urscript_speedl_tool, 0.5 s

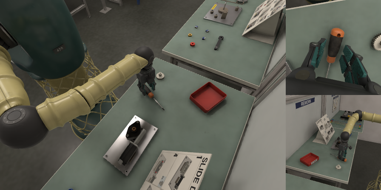R -30 703 521, 0 100 0, 86 0 52, 48. Camera 746, -6 83 56, 100 8 0

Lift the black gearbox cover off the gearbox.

speedl(in_tool([-0.059, -0.054, -0.130, -0.28, -0.05, 0.85]), a=5)
rq_move(140)
